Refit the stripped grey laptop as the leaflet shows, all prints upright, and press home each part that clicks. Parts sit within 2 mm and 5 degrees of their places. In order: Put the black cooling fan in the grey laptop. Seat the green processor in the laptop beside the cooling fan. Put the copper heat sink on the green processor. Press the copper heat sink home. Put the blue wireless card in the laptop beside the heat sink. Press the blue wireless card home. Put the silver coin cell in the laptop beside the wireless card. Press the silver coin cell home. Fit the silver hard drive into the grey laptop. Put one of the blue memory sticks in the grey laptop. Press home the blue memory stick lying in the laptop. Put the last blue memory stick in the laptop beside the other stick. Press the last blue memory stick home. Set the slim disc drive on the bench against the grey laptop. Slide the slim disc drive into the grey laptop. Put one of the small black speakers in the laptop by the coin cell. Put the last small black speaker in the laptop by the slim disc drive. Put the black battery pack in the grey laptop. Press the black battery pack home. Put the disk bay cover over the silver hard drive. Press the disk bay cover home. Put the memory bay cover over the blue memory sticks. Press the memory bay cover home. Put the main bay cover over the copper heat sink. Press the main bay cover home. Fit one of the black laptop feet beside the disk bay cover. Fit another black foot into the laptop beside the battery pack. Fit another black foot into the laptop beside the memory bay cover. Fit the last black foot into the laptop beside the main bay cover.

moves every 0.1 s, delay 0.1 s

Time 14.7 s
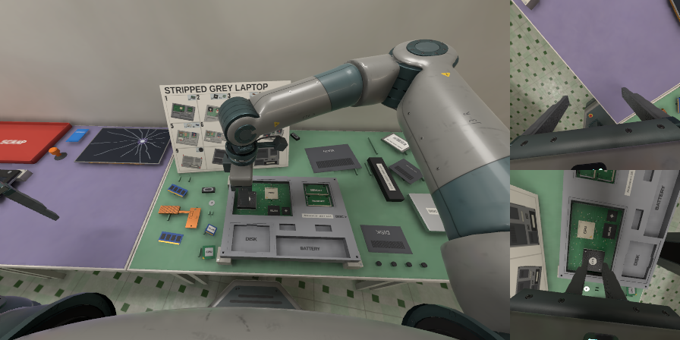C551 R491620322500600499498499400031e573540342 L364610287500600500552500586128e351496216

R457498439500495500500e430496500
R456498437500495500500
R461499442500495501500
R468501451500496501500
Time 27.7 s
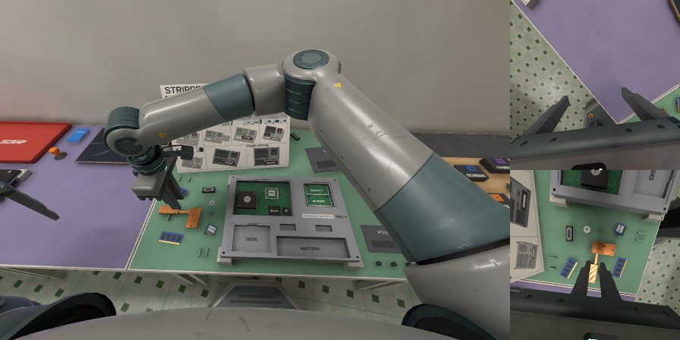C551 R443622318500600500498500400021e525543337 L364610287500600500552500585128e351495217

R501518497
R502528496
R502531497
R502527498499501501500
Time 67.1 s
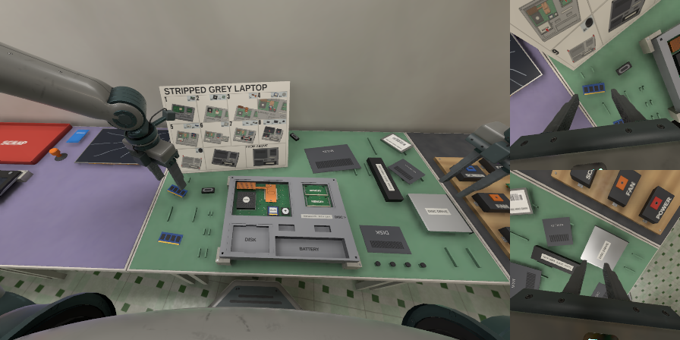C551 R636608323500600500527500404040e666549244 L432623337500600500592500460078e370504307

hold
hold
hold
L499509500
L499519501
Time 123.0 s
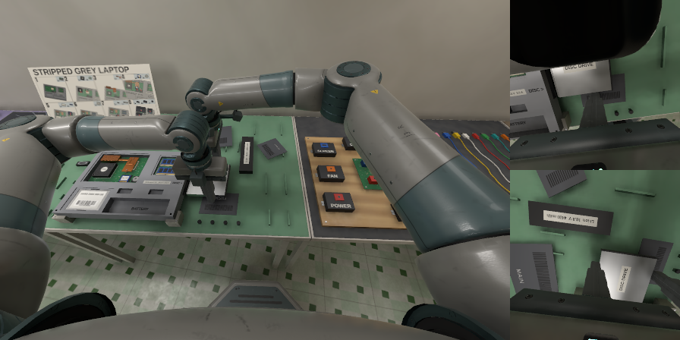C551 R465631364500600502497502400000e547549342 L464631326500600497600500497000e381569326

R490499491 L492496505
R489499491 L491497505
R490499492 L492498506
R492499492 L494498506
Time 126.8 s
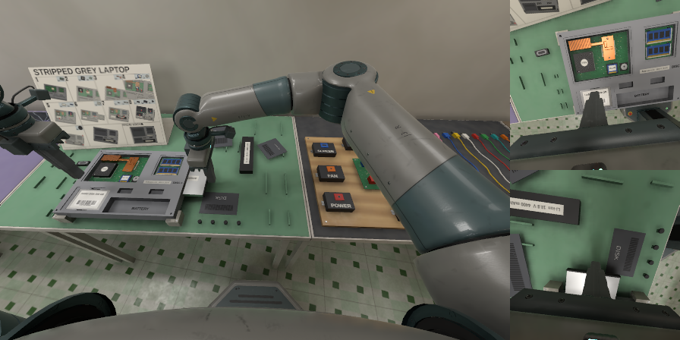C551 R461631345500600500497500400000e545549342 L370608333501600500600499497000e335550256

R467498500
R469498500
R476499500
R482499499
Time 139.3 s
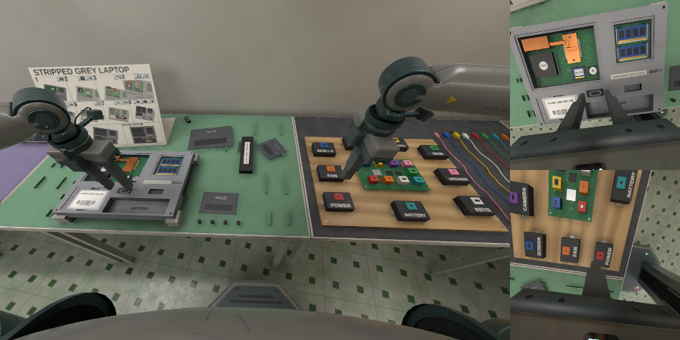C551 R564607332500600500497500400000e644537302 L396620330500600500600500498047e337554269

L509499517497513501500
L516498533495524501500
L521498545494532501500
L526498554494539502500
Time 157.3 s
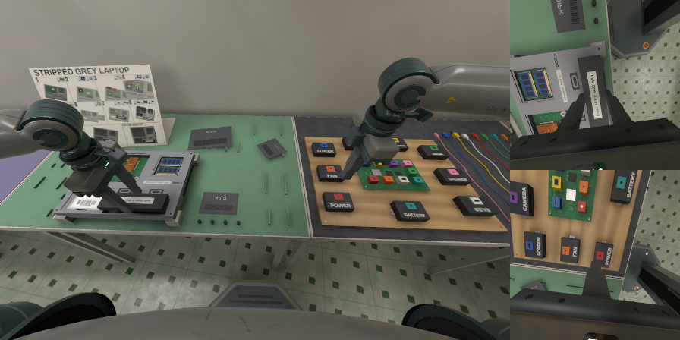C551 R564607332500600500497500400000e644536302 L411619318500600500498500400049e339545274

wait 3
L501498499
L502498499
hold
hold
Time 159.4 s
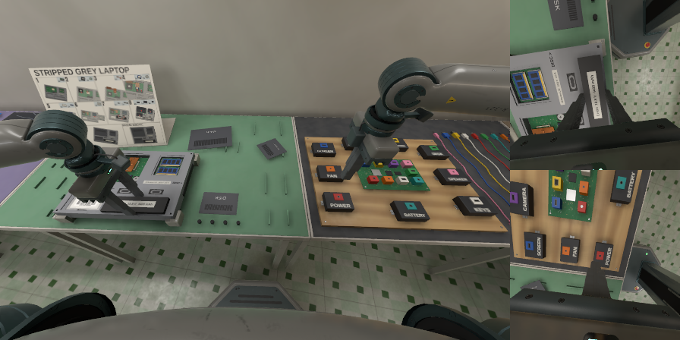C551 R564607332500600500497500400000e644536302 L410624318500600501498501400049e338547273

hold
hold
L500498499
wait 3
L500499499500500500510
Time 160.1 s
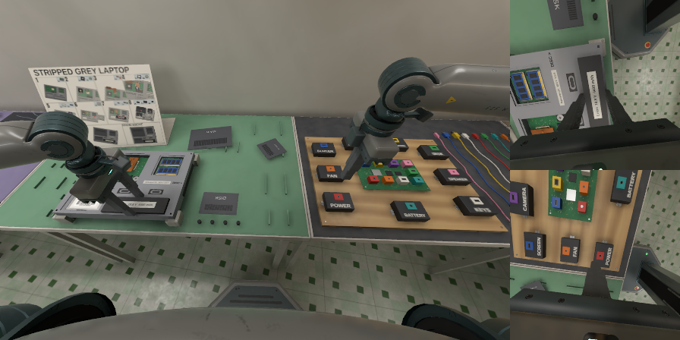C551 R564607332500600500497500400000e644536301 L410624318500600501498501400049e338547273

L500499499500500500507
hold
L501495499
L501491499
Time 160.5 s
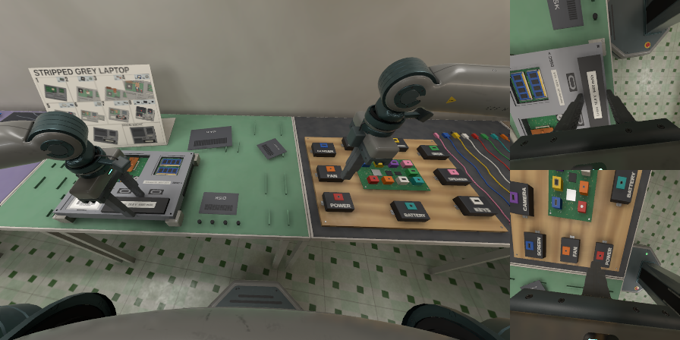C551 R564607332500600500497500400000e644536302 L410624318501600500498500400056e338547273

L501490499
hold
hold
hold
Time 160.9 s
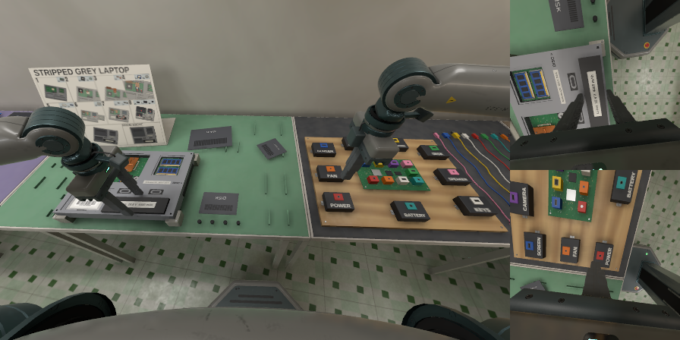C551 R564607332500600500497500400000e644536302 L410622318501600500498500400056e338547273

L500500500500501501460
hold
L500501500
hold
L500505499
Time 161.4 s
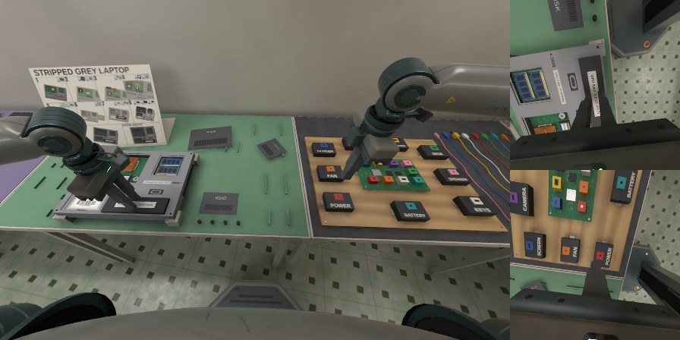C551 R564607332500600500497500400000e644536302 L410622318500600500497500400016e338547273

L500509499
L500512499
L500512499
L500514499
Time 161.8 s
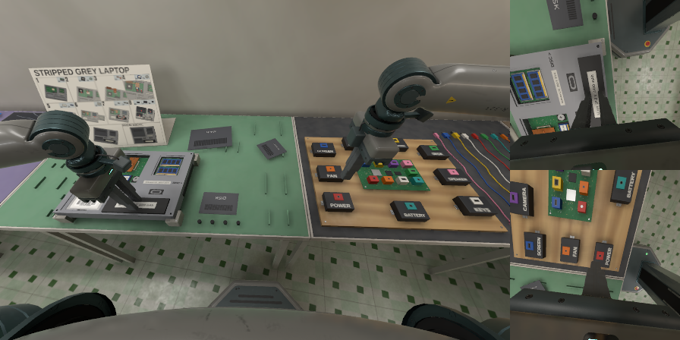C551 R564607332500600500497500400000e643536302 L410624318500600501497501400016e338547274

L500516499499500500500
hold
L499500501501500500500
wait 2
R500499499
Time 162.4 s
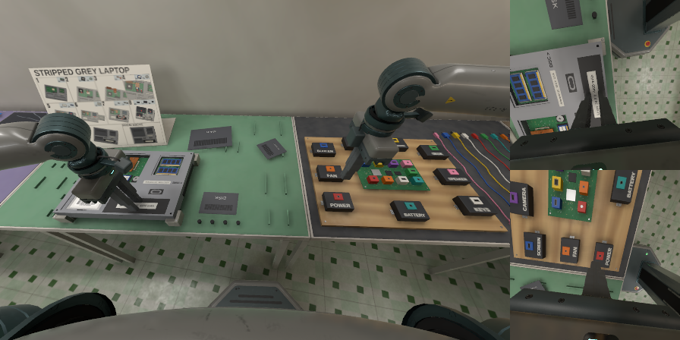C551 R564607332500600500497500400000e643536302 L410625318500600500497500400016e338548274

L500500500
L500499500
L500494500
L500488500
L500485499500500500500
L500486499
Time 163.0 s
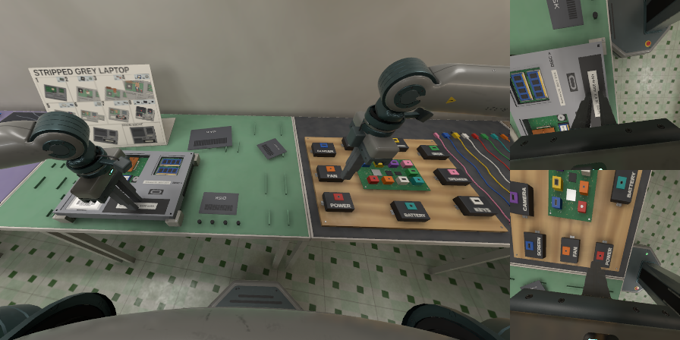C551 R564607332500600500497500400000e644536301 L410624318500600501497501400016e338547273

L501491499
hold
hold
L500499499
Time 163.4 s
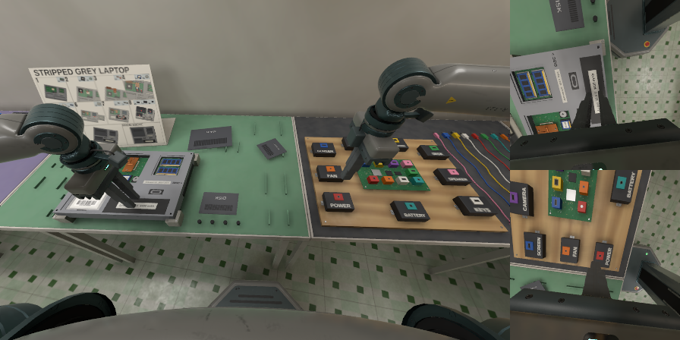C551 R564607332500600500497500400000e644536302 L410620318500600501497501400016e338547273

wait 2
L514499501500500500540
L529498503500500500540
L551498506500501500540
L566498509500501500536e539488576
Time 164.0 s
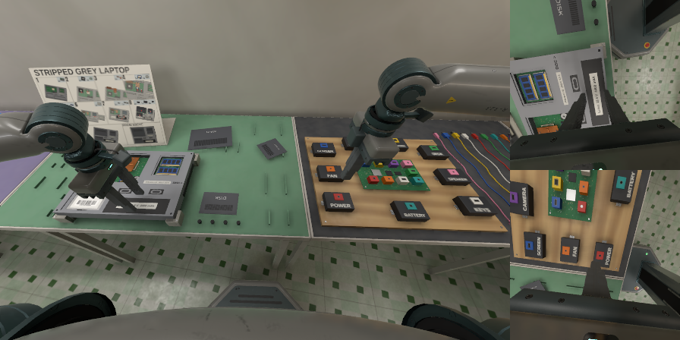C551 R564607332500600500497500400000e644536302 L414620319500600501497501400056e340546277

L577498510e554485587
L581497510e564486587
L581497510
L579498509
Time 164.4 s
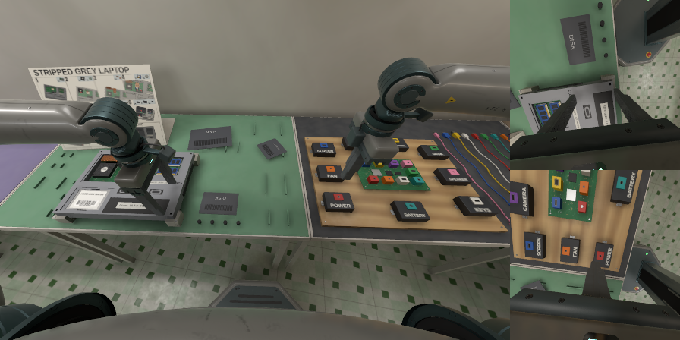C551 R564607332500600500497500400000e644536301 L437619322499600501497501400092e355541304

L571500508
L560501507500501499500
L544504505
L530505503
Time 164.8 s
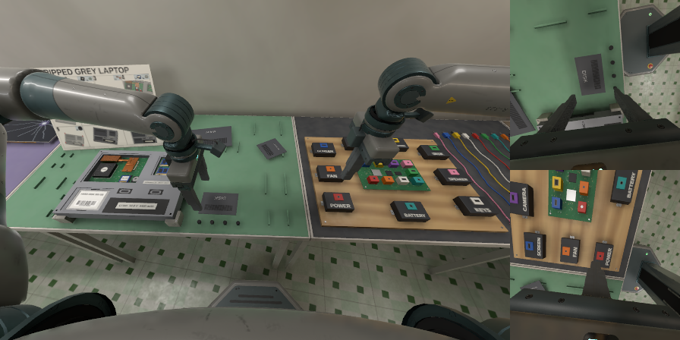C551 R564607331500600500497500400000e643536301 L462620325499600500496500400092e378540326

L516506502
L506504501
L501503500
hold
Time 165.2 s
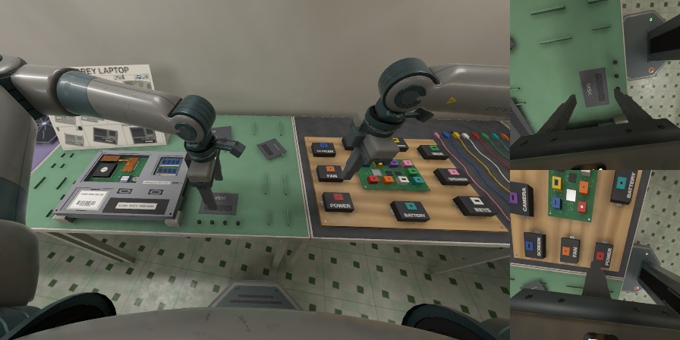C551 R564607331500600500497500400000e643536301 L470621327500600500496500400092e386542331

hold
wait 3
L499499499
L498499499
hold
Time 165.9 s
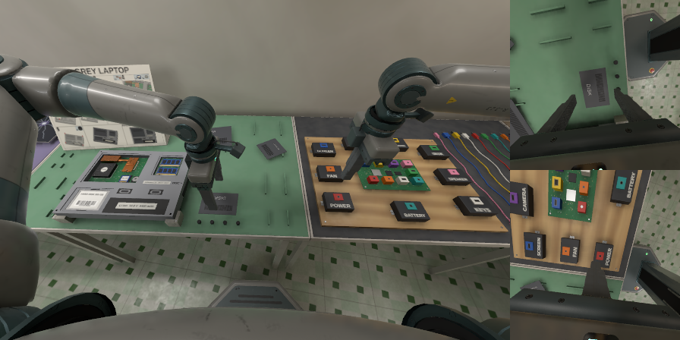C551 R564607332500600500497500400000e643536301 L470622327500600500496500400092e386542331

hold
hold
hold
L500511499
L499522499499499500500e503512502
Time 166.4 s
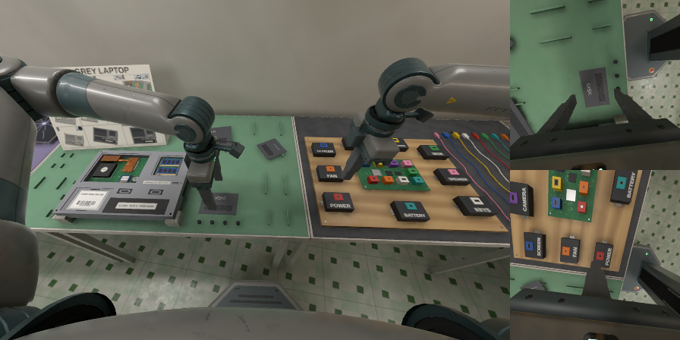C551 R564607332500600500497500400000e643536301 L469622327500600500496500400092e385542331

L499534499e501521502
L498537499
L499534498
L499524499
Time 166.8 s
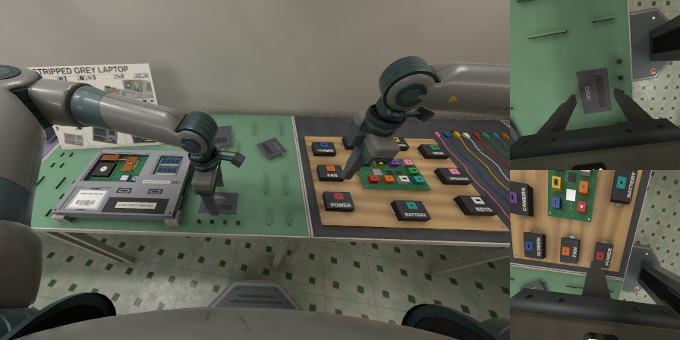C551 R564606331500600500497500400000e643535301 L469632327500600499497499400092e386547332

L500514499
hold
hold
hold
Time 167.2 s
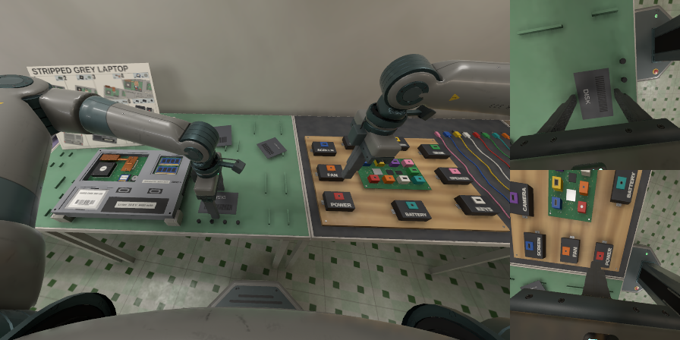C551 R564606331500600500497500400000e643535301 L469637327500600499497499400092e386551332

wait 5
L500500499500500500475
hold
hold
hold
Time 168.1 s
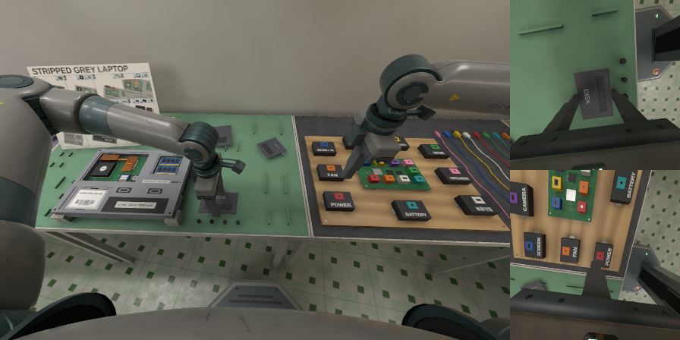C551 R564606332500600500497500400000e643535301 L469637327500600500497500400079e386551332

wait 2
L498487499
L495474499
L486459499500497500500
L476454498500492500500
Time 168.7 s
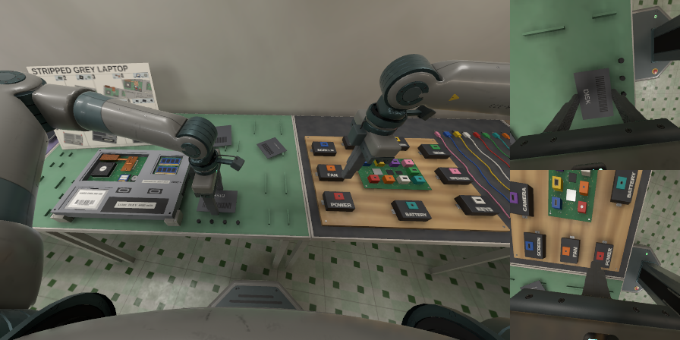C551 R564606331500600500497500400000e643535301 L468632327500600500497500400078e386549331

L469460498500479500500
L467471497500467500500
L464483497499459501500e468489474
L462489498500456501500
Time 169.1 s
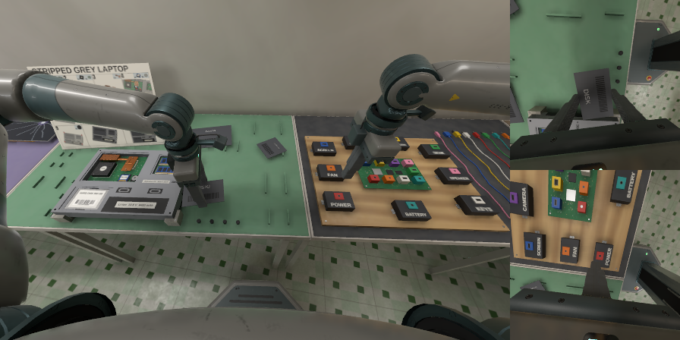C551 R564606332500600500497500400000e644535301 L459619326500600500523500403078e376541324

L458493497500455501500
L454496497500455500500
L452498497500455500500
L451499497500455500500
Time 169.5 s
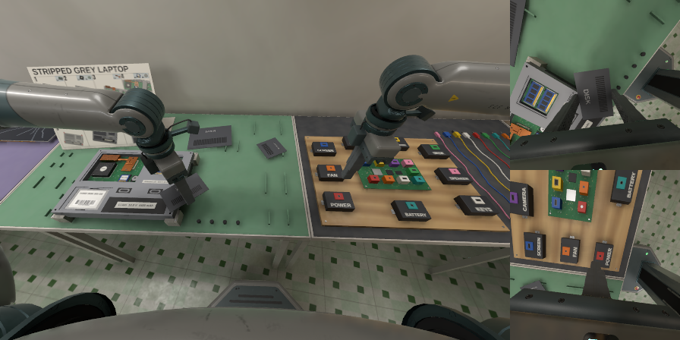C551 R564606332500600500497500400000e643535301 L444617325500600500569500427078e363540313

L451499497500454501500
L451499497500454501500e467504453
L451499497500455501500e471504453
L451499498500455501500e472504452
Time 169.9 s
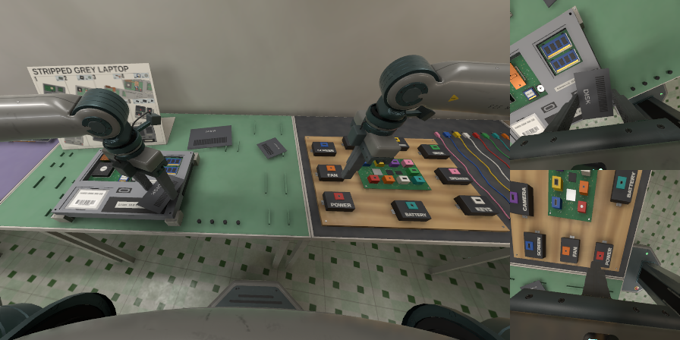C551 R564606332500600500497500400000e644535301 L428617325500600500596500473078e350542297

L451499498500455501500
L451499498500455500500
L451500498500455501500
L451499498500455501500
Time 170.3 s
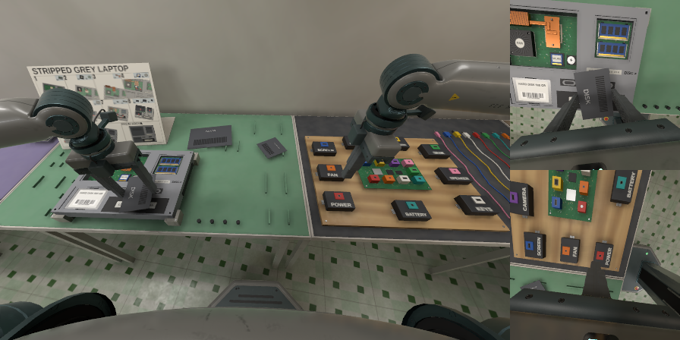C551 R564606332500600500497500400000e644535301 L411617324500600500597500525078e341544280

L451499498500455501500
L451499498500455501500
L451499498500455501500
L451499498500455501500
